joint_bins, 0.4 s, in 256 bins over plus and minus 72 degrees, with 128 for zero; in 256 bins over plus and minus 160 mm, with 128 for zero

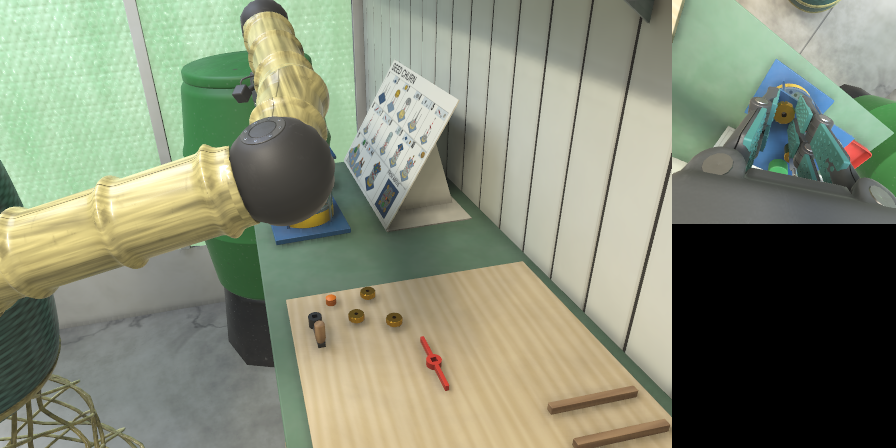R joints 104 21 98 101 -75 -99 -109, 649 90 195, 0 0 -100, -20 98 0, 22. Torso joints 527. Base. Camera 445 -900 555, 26 84 -47, 94 -33 -6

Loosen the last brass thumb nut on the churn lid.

125 127 132 128 126 125 77 86 128 128 128 128
